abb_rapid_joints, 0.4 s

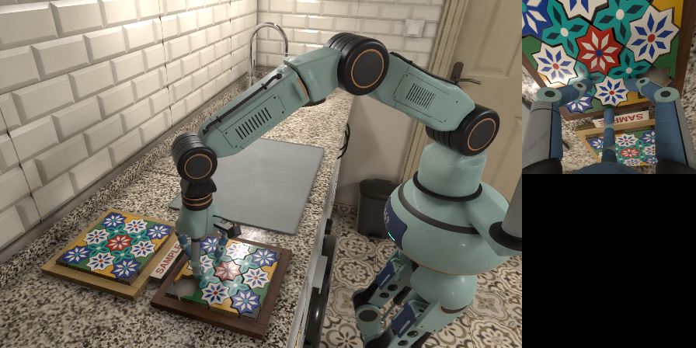R joints -21 54 64 -3 59 -6, 601 227 42, 0 -1 -100, 88 47 -1, 56, tips 0 -36 147, 31 18 147, -31 18 147. Torso joints 316. Base. Camera 485 795 596, -1 -86 -51, -100 0 3
MoveAbsJ [-20.7,53.5,63.7,-2.6,58.8,-5.8], vmax, fine, tool0;
g_MoveTo 55.5;
Set_thumb [0.0,-35.5,146.8];
Set_index [31.2,17.5,146.8];
Set_middle [-31.1,18.2,146.9];
Set_torso [315.7];
Set_base [0.0,0.0,0.0];

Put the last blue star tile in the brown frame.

MoveAbsJ [-19.6,52.6,63.9,-2.4,59.4,-6.6], vmax, fine, tool0;
g_MoveTo 61.9;
Set_thumb [0.0,-38.5,146.8];
Set_index [34.2,19.5,146.8];
Set_middle [-34.1,19.2,146.9];
Set_base [-0.1,0.1,0.0];
